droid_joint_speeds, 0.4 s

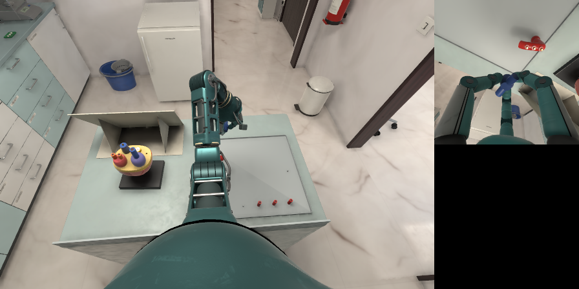R joints 1 43 78 -43 -107 -104, 612 -83 1118, 15 -1 -99, 4 100 -1, 19, tips 0 -17 151, 16 9 151, -16 9 151. Torso joints 837. Base. Head -5 54. Camera 103 -6 1721, 58 -5 -81, -9 -100 0

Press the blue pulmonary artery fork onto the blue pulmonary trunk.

[-0.45, 0.07, 0.04, 0.15, 0.28, -0.57, 0.97, 0.000, 0.000, 0.000, 0.000, 0.000, 0.000, 0.000, 0.000, 0.000, 0.000, 0.000, 0.000, 0.000, 0.00, 0.00]
